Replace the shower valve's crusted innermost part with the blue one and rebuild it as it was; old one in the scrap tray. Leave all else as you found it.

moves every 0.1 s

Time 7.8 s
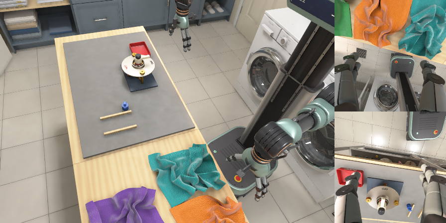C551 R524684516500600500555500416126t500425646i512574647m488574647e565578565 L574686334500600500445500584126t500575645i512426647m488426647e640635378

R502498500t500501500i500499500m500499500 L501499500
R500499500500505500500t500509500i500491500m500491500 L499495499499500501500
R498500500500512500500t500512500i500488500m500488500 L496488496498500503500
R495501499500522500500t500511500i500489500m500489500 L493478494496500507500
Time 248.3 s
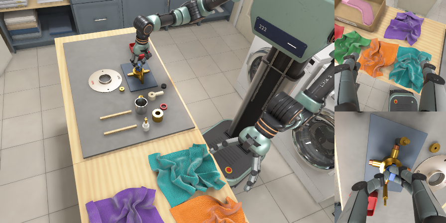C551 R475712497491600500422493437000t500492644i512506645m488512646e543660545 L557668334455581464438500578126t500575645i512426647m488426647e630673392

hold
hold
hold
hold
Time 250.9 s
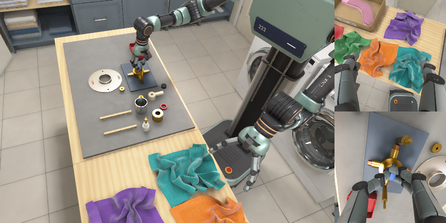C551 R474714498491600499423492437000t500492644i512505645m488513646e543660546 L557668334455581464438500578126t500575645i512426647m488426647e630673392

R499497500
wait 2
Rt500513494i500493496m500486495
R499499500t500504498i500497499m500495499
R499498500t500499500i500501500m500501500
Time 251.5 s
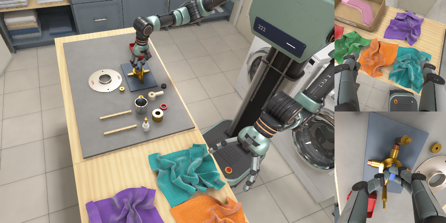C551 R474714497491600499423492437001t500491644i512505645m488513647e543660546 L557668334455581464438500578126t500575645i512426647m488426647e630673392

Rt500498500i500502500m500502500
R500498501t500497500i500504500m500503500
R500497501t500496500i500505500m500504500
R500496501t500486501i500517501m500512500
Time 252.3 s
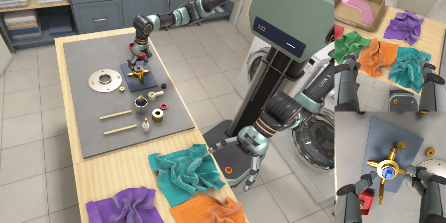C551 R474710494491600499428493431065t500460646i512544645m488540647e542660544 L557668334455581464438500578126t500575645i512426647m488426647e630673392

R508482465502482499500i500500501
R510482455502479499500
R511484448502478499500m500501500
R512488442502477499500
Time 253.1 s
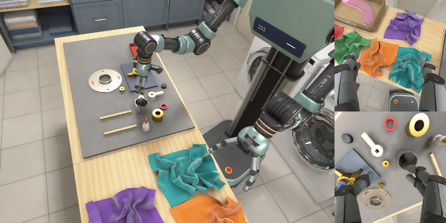C551 R482703447495600500483499401069t500457645i512543647m488542647e545670496 L557668334455581464438500578126t500575645i512426647m488426647e630673392

R513500435501477499500
R512501440501477499500
R511501445501477499500
R510502453500478500500
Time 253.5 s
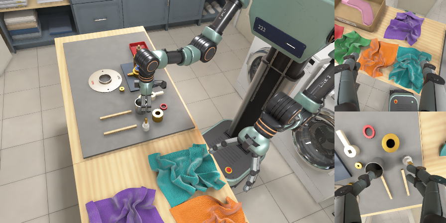C551 R486703425497600500511501401069t500457645i512543647m488542647e548663474 L557668334455581464438500578126t500575645i512426647m488426647e630673392

R508502460500479500500
R506502471500483500500
R504501481500488500500
R503501492
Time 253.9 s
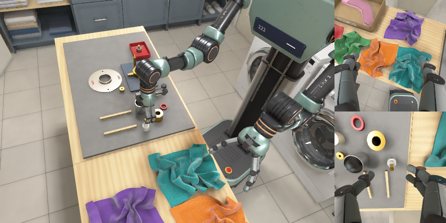C551 R488704411498600500537501407069t500457645i512543647m488542647e548657465 L557668334455581464438500578126t500575645i512426647m488426647e630673392

hold
R501499501499500500500
hold
R500500501t500504500i500496500m500496500
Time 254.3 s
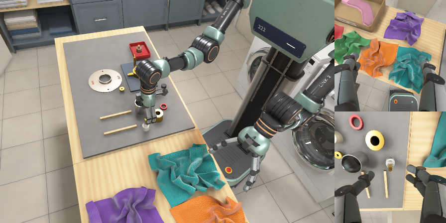C551 R489705410498600500537500407069t500457645i512543647m488542647e548657465 L557668334455581464438500578126t500575645i512426647m488426647e630673392

R500503501t500505500i500495500m500495500
R499506501500500499500t500505500i500495500m500495500
R499511501t500505500i500495500m500495500
R498515500500501499500t500505500i500495500m500495500
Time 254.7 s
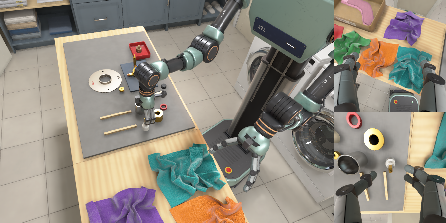C551 R488707410499600500537500407059t500462645i512538647m488538647e547656465 L557668334455581464438500578126t500575645i512426647m488426647e630673392

R500520500t500505500i500495500m500495500
R500521500t500505500i500495500m500495500
R501523501t500505500i500495500m500495500
R501522501t500505500i500495500m500495500
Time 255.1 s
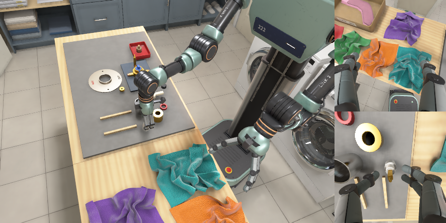C551 R488717410499600500536500407047t500468645i512532647m488532647e546656465 L557668334455581464438500578126t500575645i512426647m488426647e630673392

R501520501t500505500i500495500m500495500
R501517501t500505500i500495500m500495500
R500513501t500505500i500495500m500495500
R501509501t500505500i500495500m500495500
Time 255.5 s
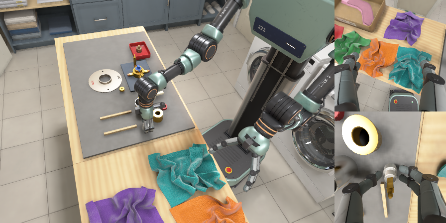C551 R488725410500600500536500407034t500474645i512526647m488526647e545655465 L557668334455581464438500578126t500575645i512426647m488426647e630673392

R501504501t500505500i500495500m500495500
Rt500505500i500495500m500495500
Rt500499500i500495500m500495500
Rt500498500i500499500m500495500
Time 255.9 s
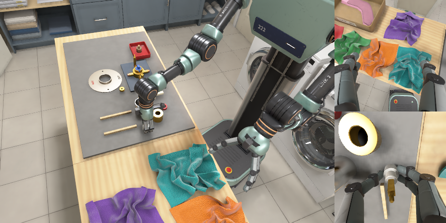C551 R488726410499600500536500407027t500477646i512522647m488521647e545655465 L557668334455581464438500578126t500575645i512426647m488426647e630673392

Rm500495500
Rm500494500
Rt500505499i500496499m500498499
Rt500510497i500493498m500495498
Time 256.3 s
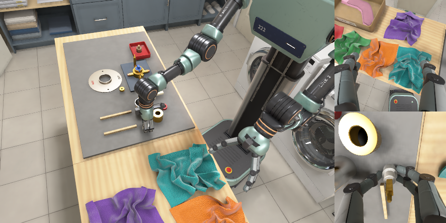C551 R488726410499600500536500407026t500476646i512520647m488518647e545655465 L557668334455581464438500578126t500575645i512426647m488426647e630673392

R501499502t500511497i500492498
R500499502t500510497m500493497
Rt500511496i500491497m500491496
Rt500513496i500490497m500490497
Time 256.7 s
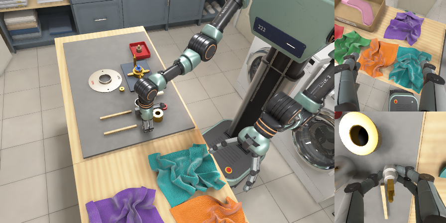C551 R487726410499600500536500407024t500478645i512520646m488518646e545655465 L557668334455581464438500578126t500575645i512426647m488426647e630673392

hold
Ri500490497m500490497
R501493501
R501484501
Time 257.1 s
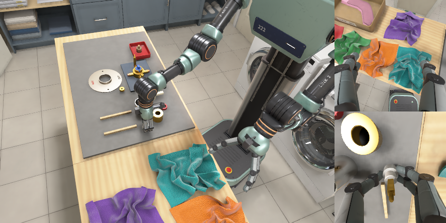C551 R487725410499600500536500407023t500478645i512520646m488518647e545655465 L557668334455582464438500578126t500575645i512426647m488426647e630673392

R501475505
R500468512
R498468521t500515495i500488496m500488496
R495470531500501500500t500517494i500486496m500487495
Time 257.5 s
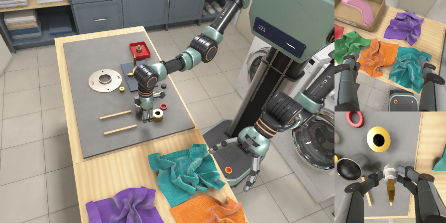C551 R487714415499600499536500407023t500478645i512520646m488518647e547659468 L557668334455582464438500578126t500575645i512426647m488426647e630673392

R493475540t500518493i500485495m500485495
R491478549
R490483556500501500500
R488486563
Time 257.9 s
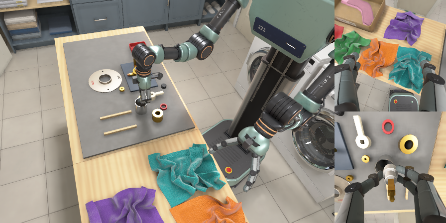C551 R483704437499600499535500406023t500479645i512519646m488517647e546666482 L557668334455582464438500578126t500575645i512426647m488426647e630673392

R488489567 L501499501
R487491568500501499500
R487493569
R488493566501501500500
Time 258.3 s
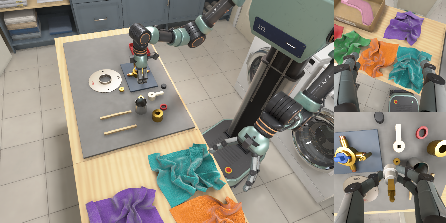C551 R478701462499600499534499406023t500479645i512519646m488517647e540668507 L557668334455581464438500578126t500575645i512426647m488426647e630673392

R488495564501501500500
R489497560
R491501552500501500500
R492506545500501500500
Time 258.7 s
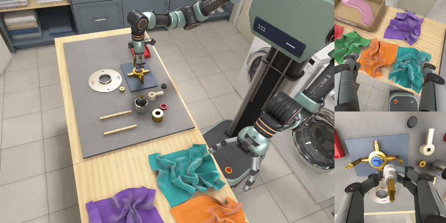C551 R473701489499600500533500405023t500479645i512519646m488517647e537661533 L557668334455581464438500578126t500575645i512426647m488426647e630673392

R495510534t500513495i500489496m500490496
R496511525
R498508515
R500503507
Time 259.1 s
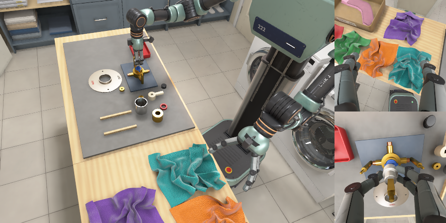C551 R472705498499600499532500405023t500478645i512519646m488517646e537657543 L557668334455581464438500578126t500575645i512426647m488426647e630673392

R502500501
hold
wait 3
R502498499
hold
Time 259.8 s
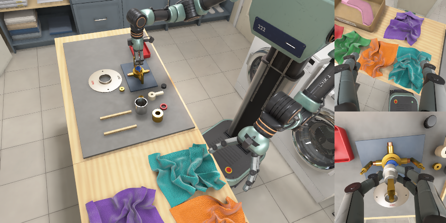C551 R472705498499600500532500405023t500478645i512519646m488517646e538657543 L557668334455581464438500578126t500575645i512426647m488426647e630673392

hold
hold
R501499499
R502500498499500499500
R503501498499499498500
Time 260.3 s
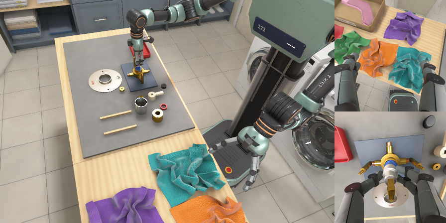C551 R472706498500600499532499405023t500478645i512519646m488517646e538657543 L557668334455581464438500578126t500575645i512426647m488426647e630673392

R503501499499499498500
R502502499
R501503500500500499500
R502504500
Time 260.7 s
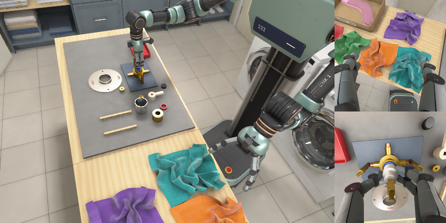C551 R472708497503600498533498406023t500478645i512519646m488517646e537657542 L557668334455581464438500578126t500575645i512426647m488426647e630673392

R502504500
R501504500
R501504500
R501504500
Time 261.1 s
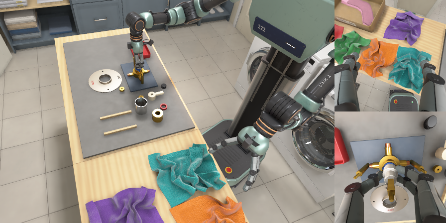C551 R472710497503600498533498406023t500478645i512519646m488517646e538658541 L557668334455581464438500578126t500575645i512426647m488426647e630673392

R502505500
R502505500
R502505500
R502504500
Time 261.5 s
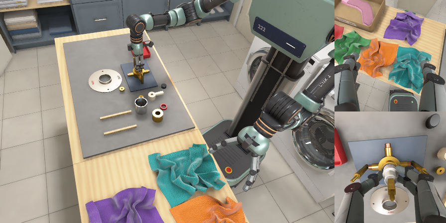C551 R473712497503600498533498406023t500478645i512519646m488517646e539659540 L557668334455581464438500578126t500575645i512426647m488426647e630673392

R503505501
R503507501t500514495i500488496m500489496
R503508502500500500500t500517494i500486495m500487495
R500499500t500518493
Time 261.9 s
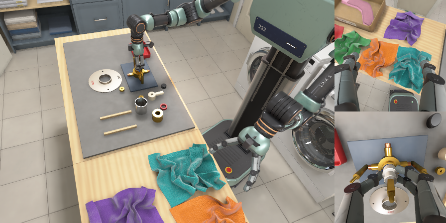C551 R473712497501600498533498406022t500478645i512519646m488516646e539659541 L557668334455581464438500578126t500575645i512426647m488426647e630673392

hold
hold
hold
hold
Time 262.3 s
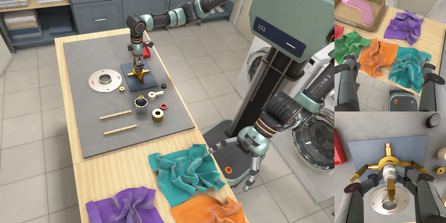C551 R472712497502600498533498406022t500478645i512519646m488516646e539659540 L557668334455581464438500578126t500575645i512426647m488426647e630673392

hold
Rt500509497i500493498m500494498
R502500500t500499500i500499500m500499500
Rt500498500i500501500m500501500
R501499501t500498500i500503500m500503500
R501499501t500497500i500504500m500504500
R501498501t500492500i500510500m500512500
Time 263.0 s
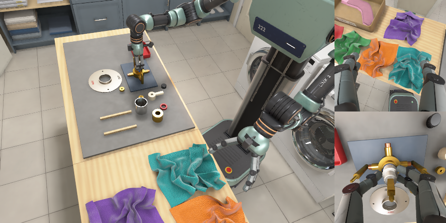C551 R472712497502600498533498406029t500475645i512522646m488519646e539659540 L557668334455582464438500578126t500575645i512426647m488426647e630673392

R502497500t500484500i500518500m500519500
R502495500t500479500i500522500m500524500
R502489500t500485500m500518500
R501481500
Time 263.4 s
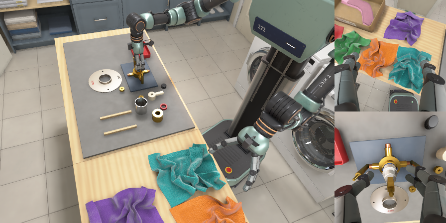C551 R473709497502600498533498406071t500455645i512543646m488543646e538659541 L557668334455581464438500578126t500575645i512426647m488426647e630673392

R501475500m500505500
R501472499i500502500
R499472493
R498474484
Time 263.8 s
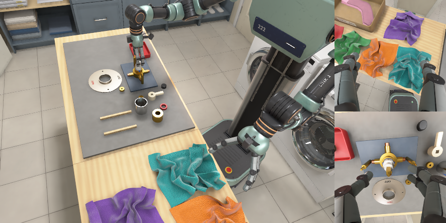C551 R472700496502600498533498406075t500454645i512545646m488546646e536655542 L557668334455581464438500578126t500575645i512426647m488426647e630673392

R496481473
R496488464
R497494455501499501500
R499499448
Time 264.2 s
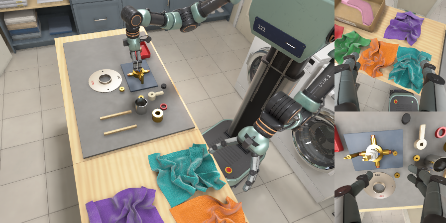C551 R470695482502600499533498406075t500454645i512546646m488546646e532660525 L556668334455582464438500578126t500575645i512426647m488426647e630673392

R504503445
R509507443
R516510443500499501500
R523512443
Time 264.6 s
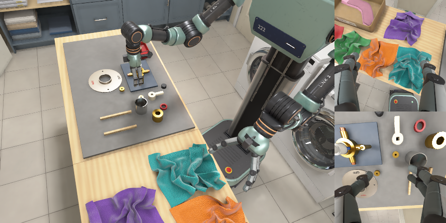C551 R472698459502600499534499406075t500454645i512546646m488546646e535663501 L557668334455581464438500578126t500575645i512426647m488426647e630673392

R530514447
R534515452500500501500
R538517459500499501500
R540518463
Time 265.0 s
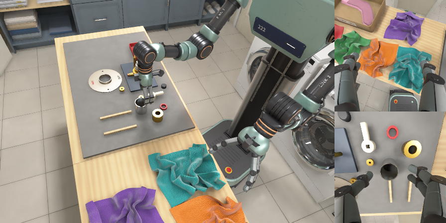C551 R485704438500600500535500406075t500454645i512546646m488546646e546667485 L557668334455582464438500578126t500575645i512426647m488426647e630673392

R538517471500500501500
R535517476500500501500
R527516483
R519514489
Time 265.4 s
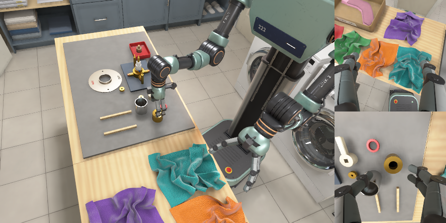C551 R500713426499600500536500407075t500454645i512546646m488546646e559671477 L557668334455582464438500578126t500575645i512426647m488426647e630673392

R511509495
hold
hold
R500499501
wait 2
R500499501
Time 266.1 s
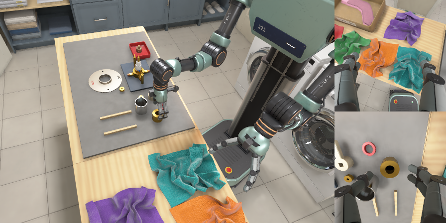C551 R501714425499600500536500407075t500454645i512546646m488546646e562671476 L557668334455581464438500578126t500575645i512426647m488426647e630673392

R499499502
hold
hold
hold
R501502500t500506500i500495500m500495500
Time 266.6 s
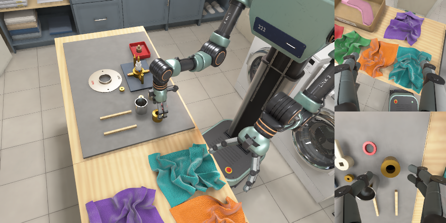C551 R501714426499600500536500407075t500454645i512546646m488546646e561671476 L557668334455581464438500578126t500575645i512426647m488426647e630673392

R501505500
R501509501500499500500i500495500m500495500
R501511501t500505500i500495500m500495500
R500512501t500505500i500495500m500495500
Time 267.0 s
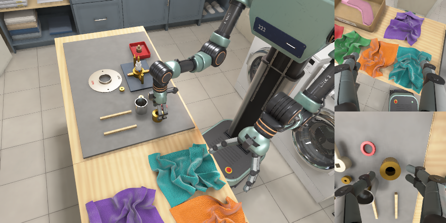C551 R501718426499600500536500407064t500459645i512540646m488541646e562671477 L557668334455581464438500578126t500575645i512426647m488426647e630673392

R500511501t500505500i500495500m500495500
R501509501t500505500i500495500m500495500
R501506501t500505500i500495500m500495500
Rt500504500i500495500m500495500
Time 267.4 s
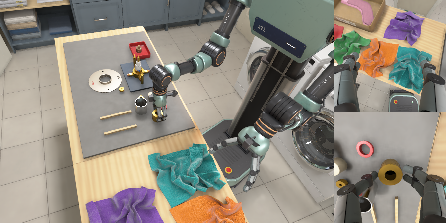C551 R501722426499600500536500407052t500465645i512535646m488535646e562672477 L557668334455581464438500578126t500575645i512426647m488426647e630673392

R500500501t500504500i500495500m500495500
Rt500504500i500495500m500495500
Rt500499500i500495500m500495500
R501499500t500500501i500500501m500500501
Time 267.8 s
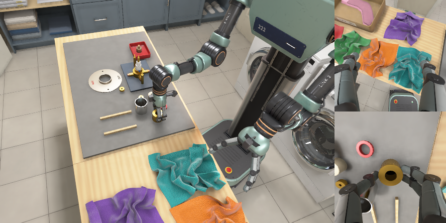C551 R501722426499600500536500407046t500468645i512531647m488531646e562672478 L557668334455581464438500578126t500575645i512426647m488426647e630673392

Rt500514497i500490498m500491498
Rt500529490i500480494m500481494
Rt500538483i500472490m500472490
hold
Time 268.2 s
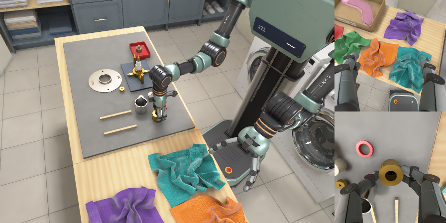C551 R501723426499600500536500407041t500471645i512529646m488529646e562672478 L557668334455582464438500578126t500575645i512426647m488426647e630673392

Rt500536484i500471490m500471490
R501498500
R501497501
hold
R500497501
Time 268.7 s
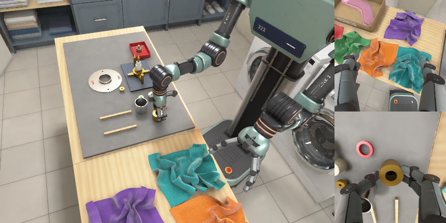C551 R501722426499600500536500407041t500471645i512529646m488529646e562672478 L557668334455582464438500578126t500575645i512426647m488426647e630673392

R500497500
hold
R501497501
R501496501
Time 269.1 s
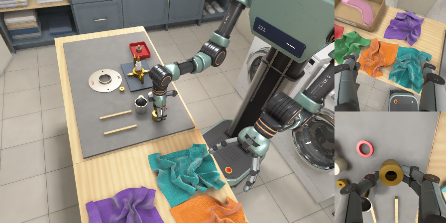C551 R501722426499600500536500407041t500471645i512529646m488529646e562672477 L557668334455582464438500578126t500575645i512426647m488426647e630673392

hold
hold
R501497501
R501496501
hold
